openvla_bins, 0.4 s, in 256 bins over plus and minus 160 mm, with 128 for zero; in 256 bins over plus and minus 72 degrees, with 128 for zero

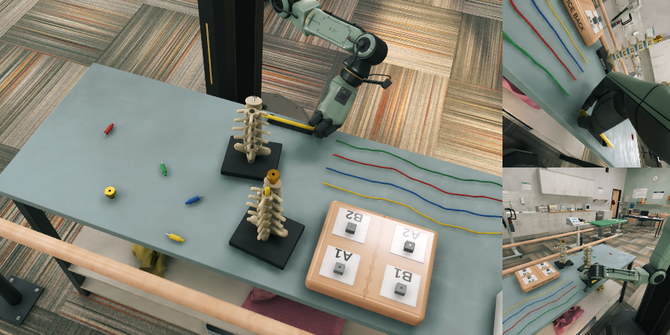R 199 -111 1411, -38 42 82, -35 76 -55, 4, tips 20 39 148, 22 72 150, 8 52 90, -13 48 80. Base. Camera 1097, 1 -59 -81

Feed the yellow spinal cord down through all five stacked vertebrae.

128 128 128 128 128 128 0 127 132 128 128 124 128 128 128 128 128 128 128 128 128 128
